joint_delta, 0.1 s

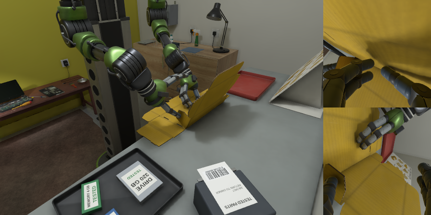R joints 4 -12 99 28 -76 -98, 427 -71 119, 16 91 -38, -18 41 89, 126, tips 0 -76 146, 12 74 147, -12 74 147. L joints -30 -22 90 -45 -35 -27, 407 42 23, 59 -61 -53, 44 79 -43, 11, tips 0 15 145, 12 -13 146, -12 -13 146. Torso joints 772. Base. Camera 794 -556 435, -59 62 -52, 74 68 -3

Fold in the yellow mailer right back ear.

R420550447461505613500t500501501i500500500m500500500 L504508484504502495525t500524505i500500500m500500500 T499 B500500500
